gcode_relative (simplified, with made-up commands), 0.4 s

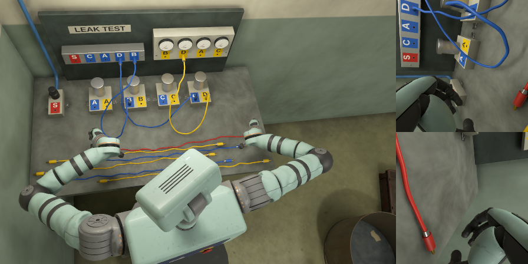R 345 -524 58, -9 -59 -80, 99 -15 -1, 14, tips 14 21 90, 14 58 91, 6 37 63. L 460 232 117, 8 55 -83, -99 16 0, 15, tips 14 -20 91, 14 -58 92, 5 -37 62. Base. Camera -90 121 1340, 35 -25 -90, -31 -94 14

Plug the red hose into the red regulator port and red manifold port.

T1 G91 G1 X2.3 Y-1.9 Z-1.2 A0.0 B0.0 C0.5 S14.3
T2 G91 G1 X0.9 Y-1.4 Z-52.7 A-0.2 B-0.2 C0.1 S14.9
